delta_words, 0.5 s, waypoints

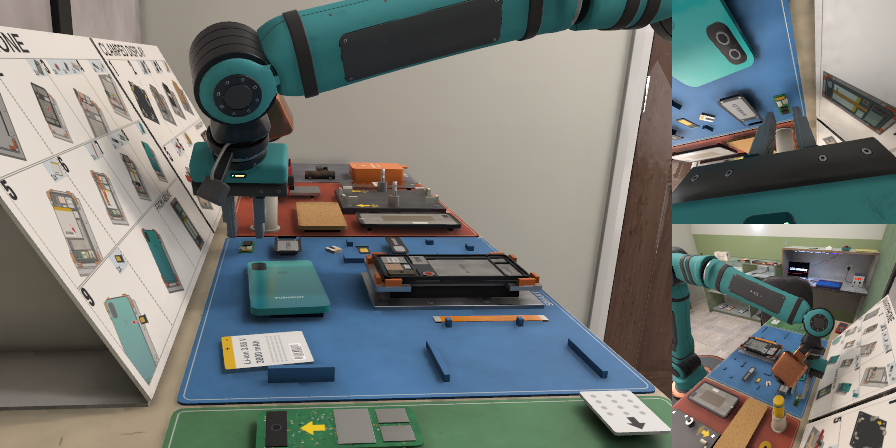R -111 209 737, -2 88 48, -100 0 -5, 24. Camera 240, 1 26 96, 100 -3 0

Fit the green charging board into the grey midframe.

R down 16 near 1 ccw 1
